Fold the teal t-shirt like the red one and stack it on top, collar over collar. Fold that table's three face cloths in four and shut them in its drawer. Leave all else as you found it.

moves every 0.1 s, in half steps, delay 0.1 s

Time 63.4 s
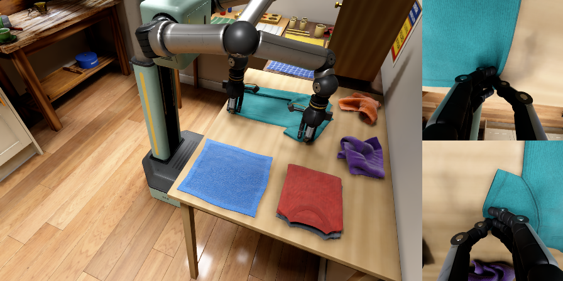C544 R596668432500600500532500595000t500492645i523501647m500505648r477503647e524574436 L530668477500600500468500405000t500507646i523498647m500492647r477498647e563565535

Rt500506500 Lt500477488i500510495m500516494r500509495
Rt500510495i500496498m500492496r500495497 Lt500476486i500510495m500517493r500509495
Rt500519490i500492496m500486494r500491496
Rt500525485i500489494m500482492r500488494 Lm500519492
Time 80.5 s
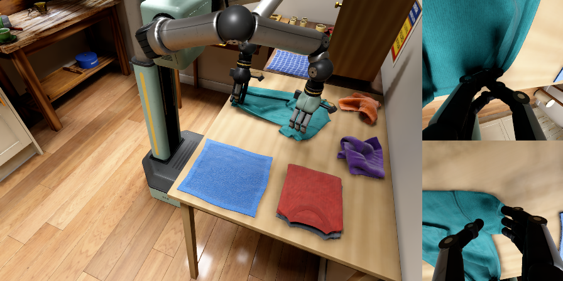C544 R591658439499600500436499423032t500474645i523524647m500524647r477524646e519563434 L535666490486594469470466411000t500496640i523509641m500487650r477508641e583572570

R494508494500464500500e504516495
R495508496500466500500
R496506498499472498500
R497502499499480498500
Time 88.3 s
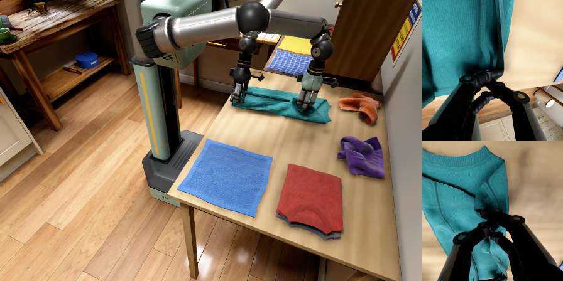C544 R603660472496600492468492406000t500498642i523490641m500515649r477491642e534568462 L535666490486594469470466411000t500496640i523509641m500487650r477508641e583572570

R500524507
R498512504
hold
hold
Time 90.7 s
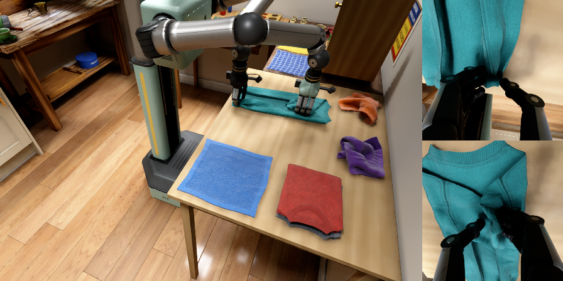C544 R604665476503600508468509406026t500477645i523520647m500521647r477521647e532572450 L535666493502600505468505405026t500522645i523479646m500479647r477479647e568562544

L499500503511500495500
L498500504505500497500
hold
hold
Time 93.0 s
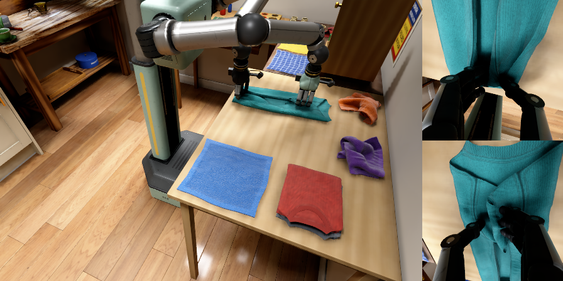C544 R609665489506599515468516407026t500477645i523520647m500521647r477521647e534575456 L539666504507599516469517406026t500523645i523479646m500479646r477479647e567556546

R504498521 L506498517
R501498513502500499500 L503498512
R500498507
hold
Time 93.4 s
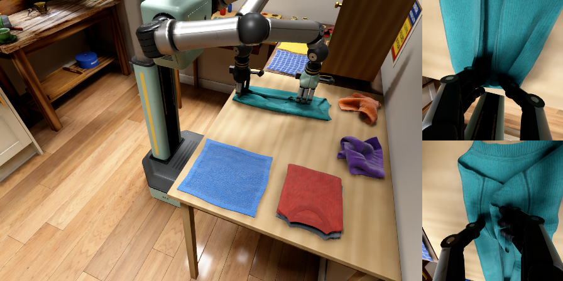C544 R610665494507599516468517407026t500477645i523520647m500521647r477521647e535575459 L541666508507599516469517406026t500523645i523479646m500479646r477479647e568555550

hold
hold
hold
R498482501 L500480504497500502500
R497462499 L505458508490500504500
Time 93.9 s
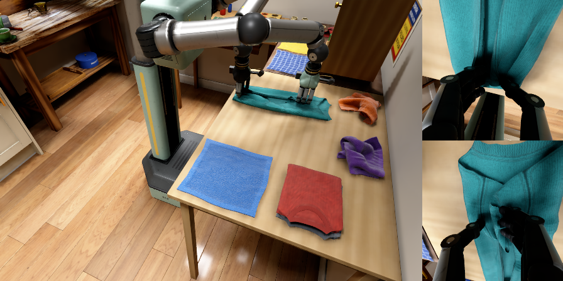C544 R610664494507599516468517407026t500477645i523520647m500521647r477521647e535575459 L541666508507599516469517407026t500523645i523479646m500479646r477479647e568555550

R493448493498500501500 L519444519487500506500
R485446483495500503500 L532442529487500506500
R477456467495500503500 L550450535489500505500
R470466452494500501500 L562464539493500504500
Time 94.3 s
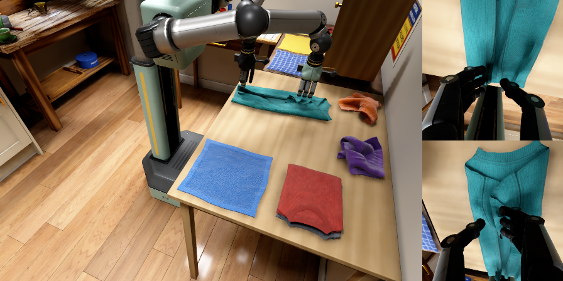C544 R608654491506599514468515406026t500477645i523520647m500521647r477521647e534569459 L546654513503600506468507405026t500523645i523479646m500479646r477479647e572550565

R464474442495500503500 L569474542497500502500e511490585
R460478440495500503500 L570478541496500500500e505492580
R460480440 L570480541496500500500
R458484437497500502500 L573482542497500502500
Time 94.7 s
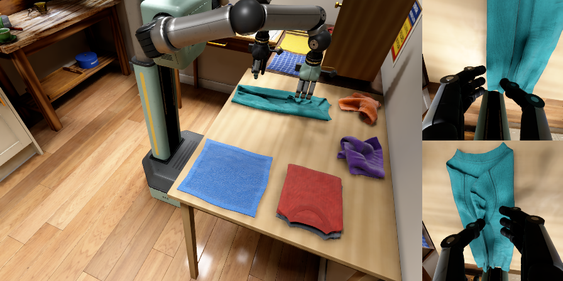C544 R601649479504599510468511406026t500477645i523520647m500521647r477521647e528563450 L561648522501600502468502405026t500523645i523479646m500479646r477479647e575547585

R457488435495500503500 L574488539
R454492434493500504500 L573492535
R452492431495500503500 L574494532499500498500
R449494430494500501500 L573494530
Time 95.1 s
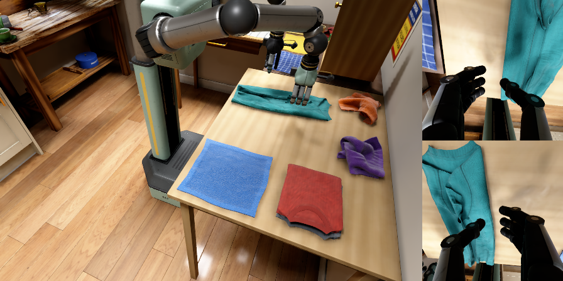C544 R592646465502600506468507406026t500477645i523520647m500521647r477521647e521559439 L578646530499600500468500405026t500523645i523479646m500479646r477479647e575549599

R448496428494500501500 L572494528
R449494430495498503500 L570496525
R449496433495498503500 L568498522e500500500
R450496435495500503500 L564498519
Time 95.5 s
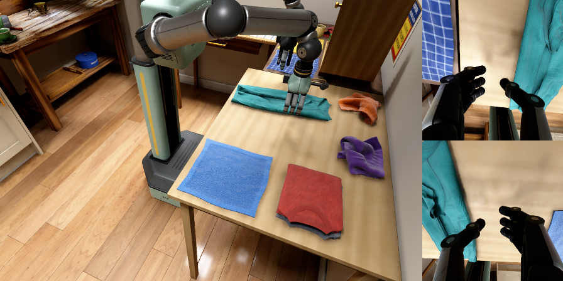C544 R581646449501600502468503405026t500477645i523520647m500521647r477521647e512557428 L594646536499600500468499405026t500523645i523479646m500479646r477479647e575551604

R458498448 L549496514
R471498464498500501500 L533498512
R485498483 L516498507
hold
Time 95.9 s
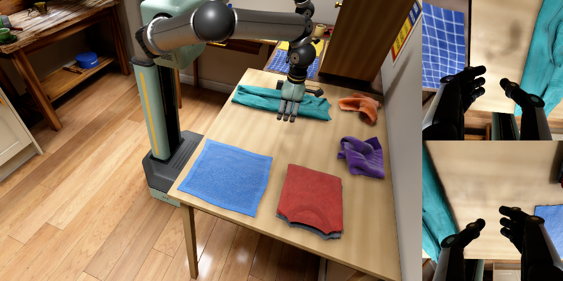C544 R574645439500600501468500405026t500477645i523520647m500521647r477521647e504556421 L604645539500600500468500405026t500523645i523479646m500479646r477479647e575551605

R498498501498500501500
hold
B499500500
B491500500
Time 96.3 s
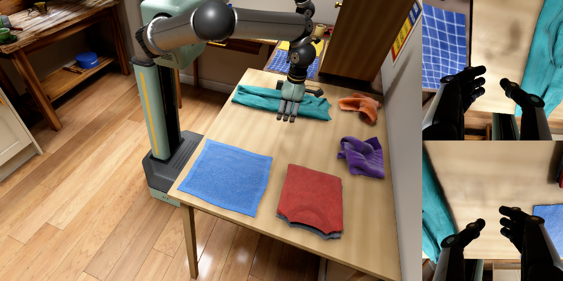C544 R574645439499600500468500405026t500477645i523520647m500521647r477521647e504556421 L604645539500600500468500405026t500523645i523479646m500479646r477479647e575551605

B476500500
L492496503 B461500500
B451501500
B448501500
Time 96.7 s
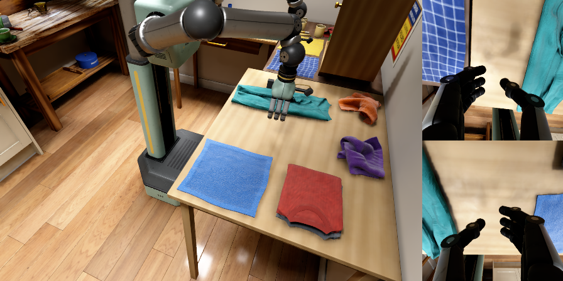C544 R566646442499600500468500405026t500477645i523520647m500521647r477521647e495556425 L597646542499600500468500405026t500523645i523479646m500479646r477479647e567551609

B452500499
R504506500 B464500499
B481500500
hold
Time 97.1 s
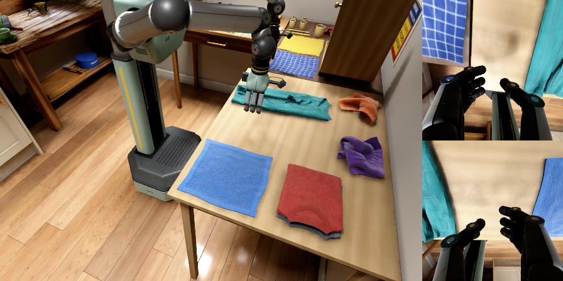C544 R546645451500600500468500405026t500477645i523520647m500521647r477521647e477556433 L576645551500600499468500405026t500523645i523479646m500479646r477479647e549551616

hold
hold
hold
hold
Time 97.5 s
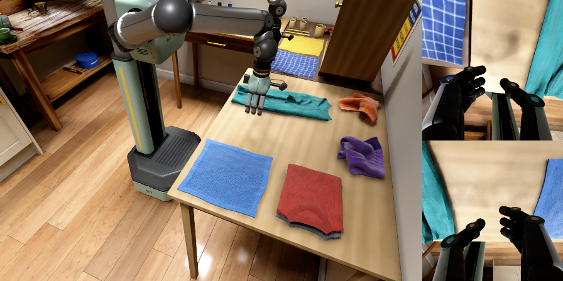C544 R547646451499600500468500405026t500477645i523520647m500521647r477521647e476556434 L577646551500600500468500405026t500523645i523479646m500479646r477479647e548551616

hold
hold
hold
hold
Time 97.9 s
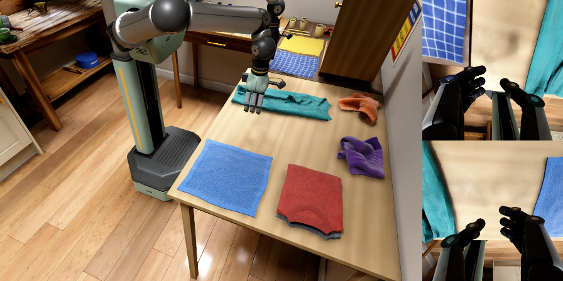C544 R545645451499600500468500405026t500477645i523520647m500521647r477521647e476556434 L576645551500600500468500405026t500523645i523479646m500479646r477479647e547551617

hold
L491498496498494497500t500504500i500496500m500496500r500496500
L485498488496486493500t500507500i500493500m500493500r500493500
L479498482493478493500t500510500i500490500m500490500r500490500
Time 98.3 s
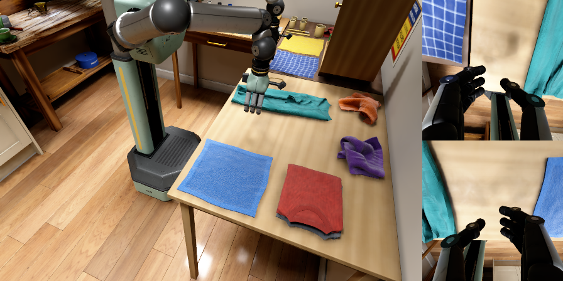C544 R546645451499600500468500405026t500477645i523520647m500521647r477521647e476556434 L575645551502600499471499404029t500524645i523478647m500477646r477477647e547551617

L475498478492474491500t500512500i500489500m500489500r500489500
L472498477492472491500t500512500i500488500m500488500r500488500
L471498476491470489500t500513500i500488500m500488500r500488500
L470500474491470489500t500510500i500490500m500491500r500490500
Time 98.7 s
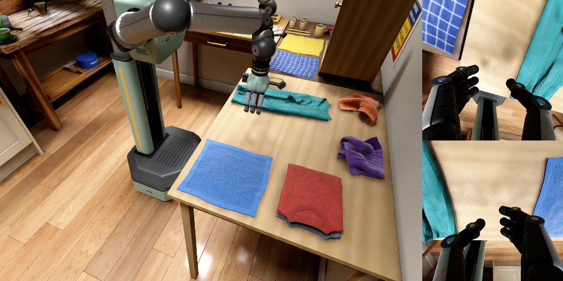C544 R546645451499600500468500405026t500477645i523520647m500521647r477521647e476556434 L570645546509599494490495401054t500536645i523465647m500465647r477465647e548552619

L468502475491470489500m500494500r500494500
L468502475491472489500
L468500475492472491500
L467500473492470491500
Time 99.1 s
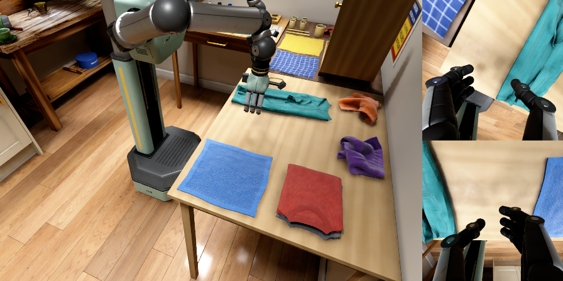C544 R546645451499600500468500405026t500477645i523520647m500521647r477521647e476556434 L564646540519598491512488401068t500544645i523457647m500457647r477457647e548552617

L467502473491470489500
L467502473491472489500e498488459
L468502475489472490500
L469502477486472492500
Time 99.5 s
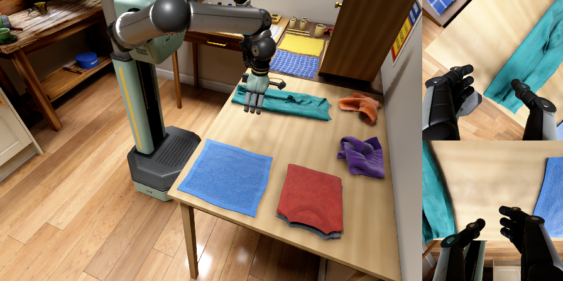C544 R546646451499600500468500405026t500477645i523520647m500521647r477521647e476556434 L558646534529595490532480407069t500544645i523457647m500457647r477457647e548550609

L470506479484472493500
L470510479482472494500
L470514479482474494500
L469516477482474494500
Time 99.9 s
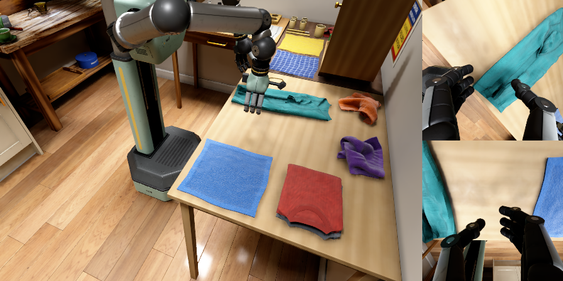C544 R546645451499600500468500405026t500477645i523520647m500521647r477521647e476556434 L552648529536592485549468419069t500544645i523457647m500457647r477457647e548549601

L469518477482474494500
L467520478482474494500e495504439
L467524478483474496500e483494428
L467526478483474496500e473490418
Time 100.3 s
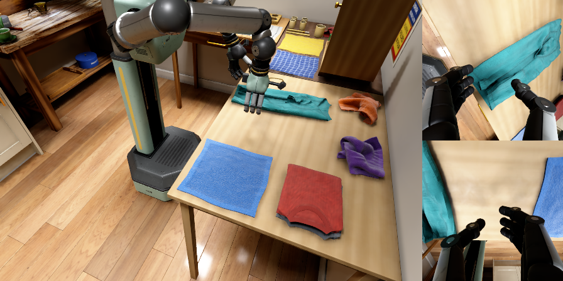C544 R546645451499600500468500405026t500477645i523520647m500521647r477521647e476556434 L545653523543588481562456435069t500544645i523457647m500457647r477457647e548550590

L467528478482472494500e471496412
L465530477482472494500e464500405
L465530477484474493500e453500402
L466530476484474493500e452512405
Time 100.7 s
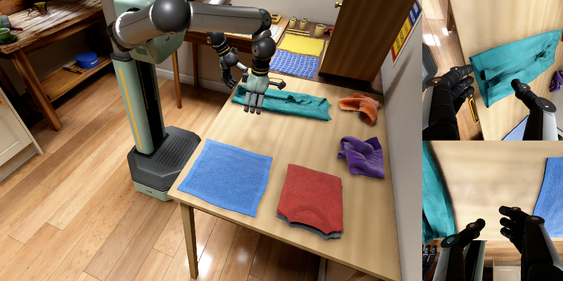C544 R546646451499600500468500405026t500477645i523520647m500521647r477521647e476556434 L539659518551583480571446455069t500544645i523457647m500457647r477457647e541548570

L467530478483474496500e457524416
L472524482486478497500e463520433
L479518489491486496500e468512452
L489508497494494499500e481504477
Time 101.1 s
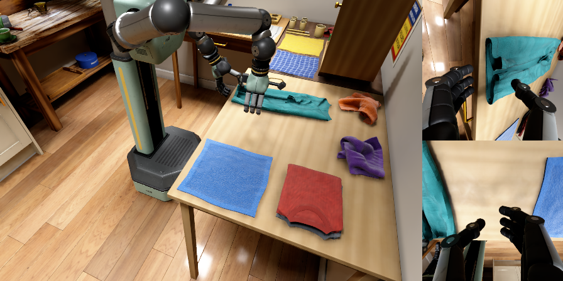C544 R545646451499600500468500405026t500477645i523520647m500521647r477521647e476556434 L533665513558579481575439473069t500544645i523457647m500457647r477457647e531551552

L497502502497498499500e497502495
L499498503
hold
hold
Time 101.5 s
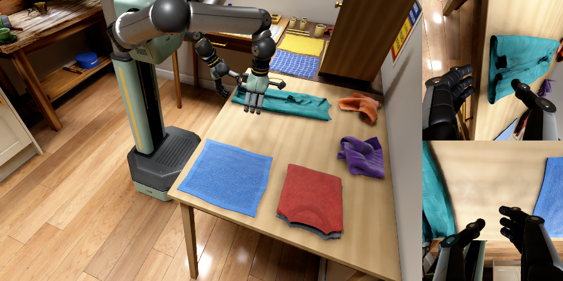C544 R546646451499600500468500405026t500477645i523520647m500521647r477521647e476556434 L532666513559579480575438476069t500544645i523457647m500457647r477457647e528552548

hold
L500498504
hold
hold
hold
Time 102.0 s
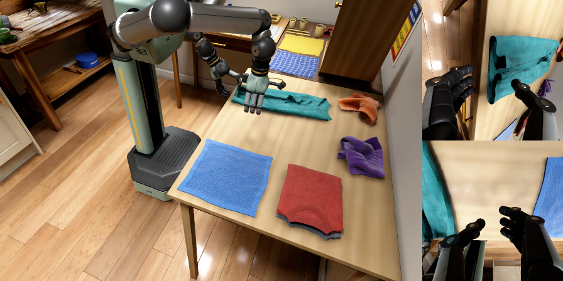C544 R545646451499600500468500405026t500477645i523520647m500521647r477521647e476556434 L532666513559579480575438475069t500544645i523457647m500457647r477457647e528552548

L499508503
L501516502
L503524501
L504528500
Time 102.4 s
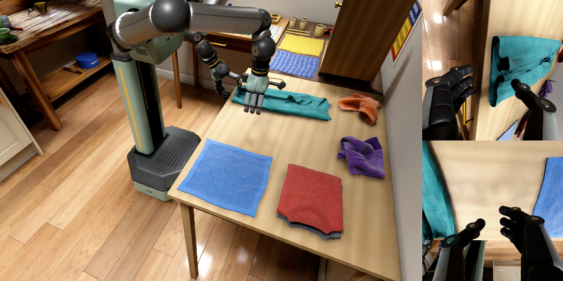C544 R545646451499600500468500405026t500477645i523520647m500521647r477521647e476556434 L533668513559579480575438476069t500544645i523457647m500457647r477457647e528553548

L503524501
L500516500500500500500
L499508503
hold
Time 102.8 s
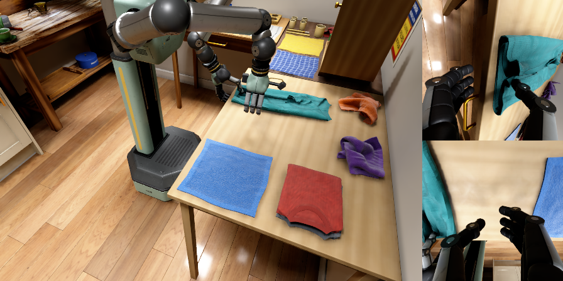C544 R546646451499600500468500405026t500477645i523520647m500521647r477521647e476556434 L533673512559579481575438475069t500544645i523457647m500457647r477457647e529558545

hold
hold
L498500501
L498502501
L499504503
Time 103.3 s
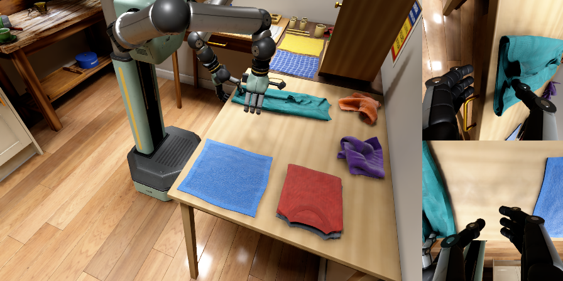C544 R545646451499600500468500405026t500477645i523520647m500521647r477521647e476556434 L534673512559579481575438475069t500544645i523457647m500457647r477457647e529558545

L499506503
L498506501
L498504501
L499504503
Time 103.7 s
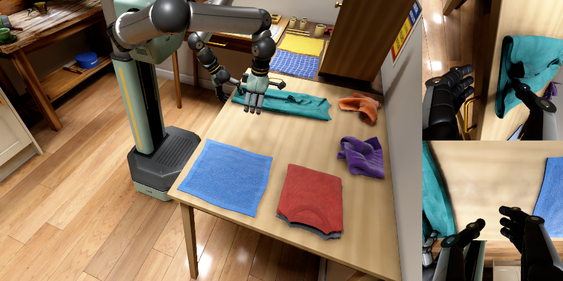C544 R545646451499600500468500405026t500477645i523520647m500521647r477521647e476556434 L534675512559579481575438475069t500544645i523457647m500457647r477457647e529559544

L499506503
L499506503
L499498503
hold
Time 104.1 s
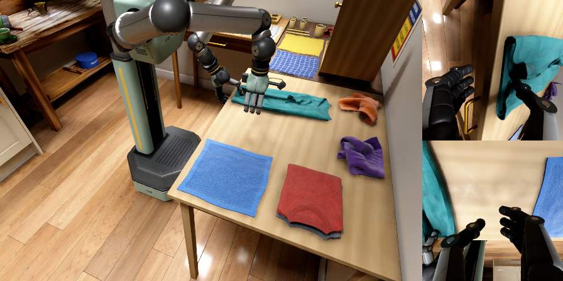C544 R545645451499600500468500405026t500477645i523520647m500521647r477521647e476556434 L534676512559578480574438475071t500546645i523457647m500457647r477457647e529560544

hold
hold
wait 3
L498500501e494494499
Lt500499500e480482491
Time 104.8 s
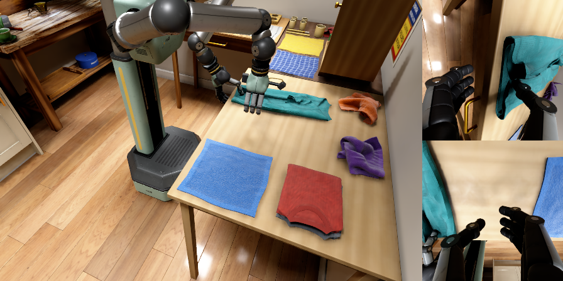C544 R545646451499600500468500405026t500477645i523520647m500521647r477521647e476556434 L534675512559579481575438475070t500545645i523457647m500457647r477457647e529560544

Le471474487
L498500504t500498500e476478491
L494500506e491494496
L488500507e508508502
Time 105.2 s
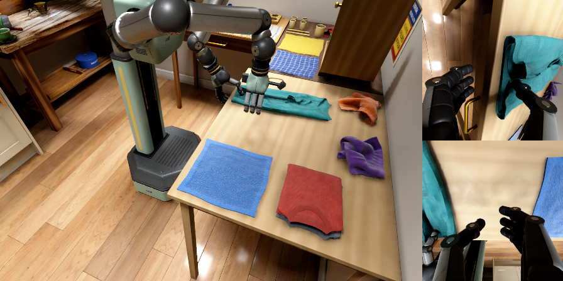C544 R545646451499600500468500405026t500477645i523520647m500521647r477521647e476556434 L534675512559578480574438475070t500545645i523457647m500457647r477457647e523555542

L484500508e513516501
L481500507e511518498
L479498508e508516497
L479498508e505516497
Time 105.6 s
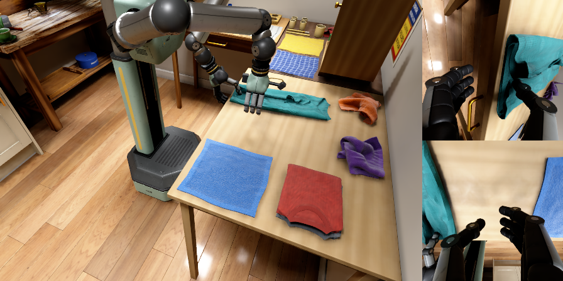C544 R546646451499600500468500405026t500477645i523520647m500521647r477521647e476556434 L531675513559579481575438475070t500546645i523457647m500457647r477457647e524557541

L479500508t500497500
L479500508
L479500508e500512493
L480498510e507518496
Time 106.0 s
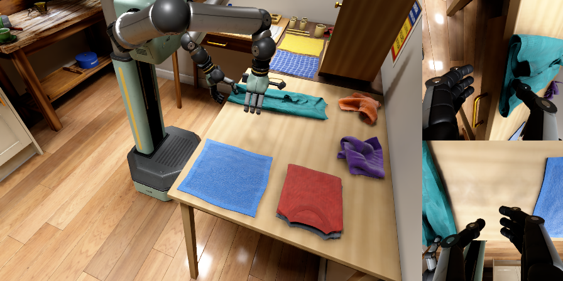C544 R546646451499600500468500405026t500477645i523520647m500521647r477521647e476556434 L526675515559579481575438475070t500545645i523457647m500457647r477457647e523560539

L480500510e507518496
L481500507e507518496
L485498507t500497500e509520499
L489500505e513518501
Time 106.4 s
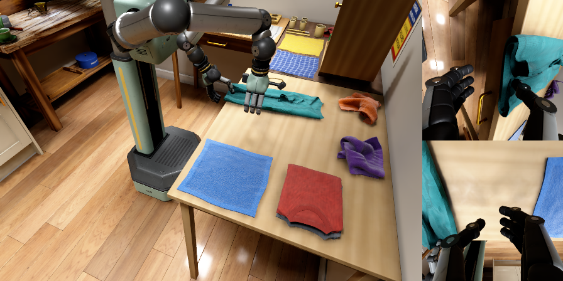C544 R546646451499600500468500405026t500477645i523520647m500521647r477521647e476556434 L522675516559579481575438475070t500545645i523457647m500457647r477457647e524563538

L495500503
hold
hold
L499498503t500497500i500501500m500501500r500501500e498492501
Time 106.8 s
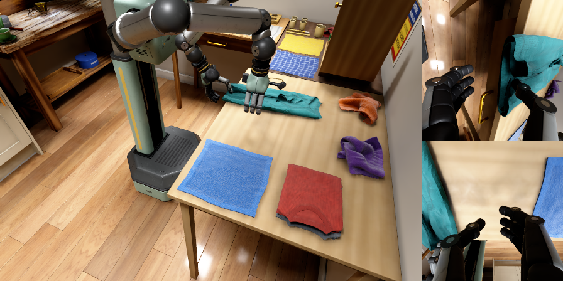C544 R545645451499600500468500405026t500477645i523520647m500521647r477521647e476556434 L521675516559579481575438475070t500545645i523457647m500457647r477457647e525565538

L501496502t500495500i500504500m500504500r500504500e494484501
L503496501t500495500i500505500m500505500r500505500
L503494501t500495500i500505500m500505500r500505500
Lt500495500i500505500m500505500r500505500
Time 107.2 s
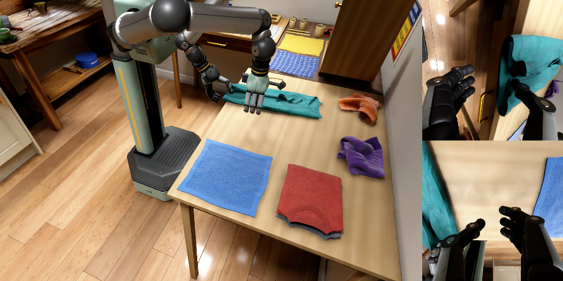C544 R545646451499600500468500405026t500477645i523520647m500521647r477521647e476556434 L522675516559578481574438475065t500542645i523460647m500460647r477460647e523563537

L501496502t500495500i500505500m500505500r500505500
L501494502t500495500i500505500m500505500r500505500
L501494502t500495500i500505500m500505500r500505500
L503496501t500495500i500505500m500505500r500505500e500490504
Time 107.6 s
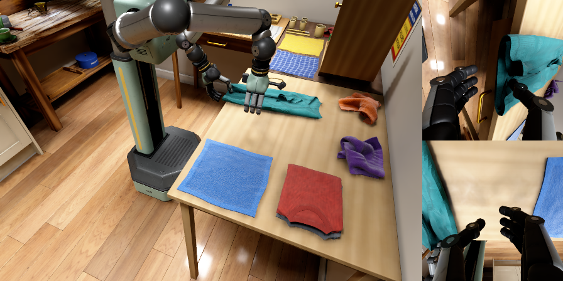C544 R546646451499600500468500405026t500477645i523520647m500521647r477521647e476556434 L522674516559579481575438475056t500539645i523465647m500465647r477465647e524562538

L503496501t500495500i500505500m500505500r500505500e495484503
L503494501t500495500i500505500m500505500r500505500e496486505
L501494502t500495500i500505500m500505500r500505500
L501494502t500495500i500505500m500505500r500505500
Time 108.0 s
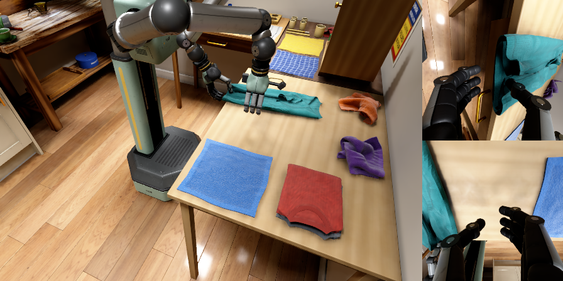C544 R545646451499600500468500405026t500477645i523520647m500521647r477521647e476556434 L523673516559579481575438475045t500533645i523471647m500471647r477471647e523560539

L501494502t500495500i500505500m500505500r500505500
L503494501t500494500i500505500m500505500r500505500
Lt500494500i500505500m500505500r500505500
L503496501t500494500i500505500m500505500r500505500e500492504
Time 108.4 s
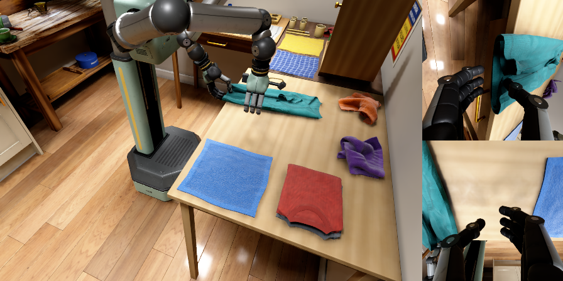C544 R546645451499600500468500405026t500477645i523520647m500521647r477521647e476556434 L523672516559579481575438475034t500528645i523476647m500476647r477477647e523559540

L501494502t500494500i500505500m500505500r500505500e495486503
L501494502t500494500i500505500m500505500r500505500e498488504
L501496502t500494500i500505500m500505500r500505500
L503496501t500494500i500505500m500505500r500506500
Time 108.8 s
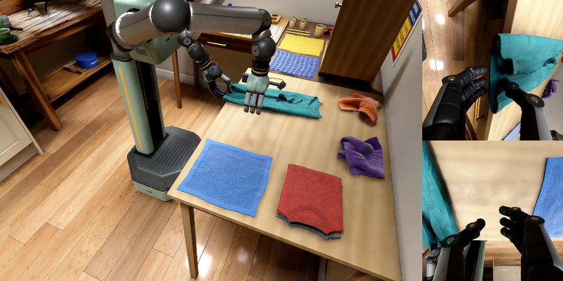C544 R545645451499600500468500405026t500477645i523520647m500521647r477521647e476556434 L524671515559579481575438475022t500522645i523482647m500482647r477482647e522557540

L503494501t500494500i500505500m500505500r500506500
L501494502t500494500i500505500m500505500r500506500
L501494502t500494500i500505500m500505500r500506500
Lt500494500i500505500m500505500r500506500e498490504
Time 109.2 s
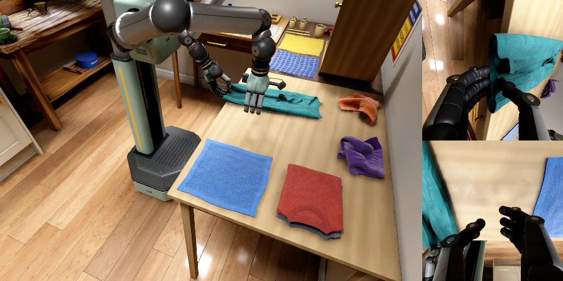C544 R546646451499600500468500405026t500477645i523520647m500521647r477521647e476556434 L525671515559579481575438475010t500516645i523488647m500488647r477489647e523556541

L501496502t500494500i500505500m500506500r500506500
Lt500494500i500506500m500506500r500506500e497490502
Lt500494500i500506500m500506500r500506500
L499498503t500494499i500506499m500506499r500505499
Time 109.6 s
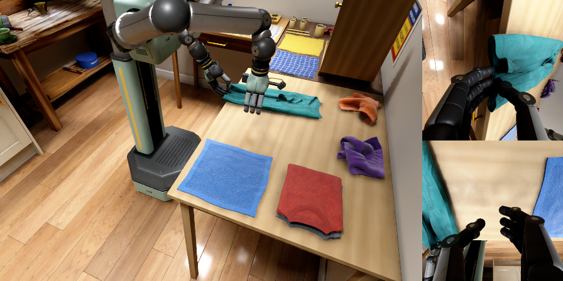C544 R545645451499600500468500405026t500477645i523520647m500521647r477521647e476556434 L525670515559579481575438475000t500510645i523493647m500494647r477495647e522554541

Lt500493499i500505499
Lt500493497m500505498r500504498
Lt500485492i500506497m500510495r500508496
Lt500478487i500510495m500516493r500512495
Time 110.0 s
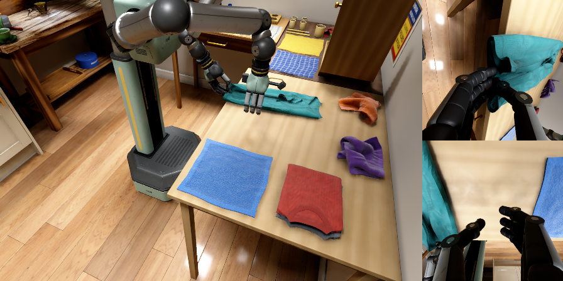C544 R545646451499600500468500405026t500477645i523520647m500521647r477521647e476556434 L525670515559579481575438475000t500507646i523499646m500494648r477500646e521554541

Lt500477486i500510495m500517492r500510495
hold
Lt500481488m500520491
Li500501500
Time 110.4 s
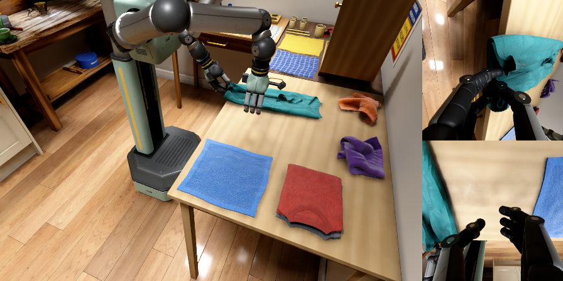C544 R545646451499600500468500405026t500477645i523520647m500521647r477521647e476556434 L525670515559579481575438475000t500501643i523509641m500490649r477510641e521554541

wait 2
L497498502t500484489i500499500m500518492r500499500
L495496503t500499497i500485504m500505497r500485505
L493494504t500525502i500466506m500486499r500462507e507504503
L493494504t500538503i500454505m500473498r500450505e512508504
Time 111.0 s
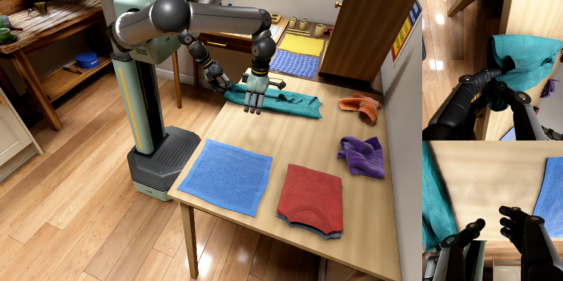C544 R545646451499600500468500405026t500477645i523520647m500521647r477521647e476556434 L525669515559579481575438475000t500502643i523503643m500489649r477504643e521554541

L496496505t500535503i500464502e509506504
L495496503t500527500i500479500m500483499e503502501
L493496504t500517499i500487499m500487499r500490499
L492496505
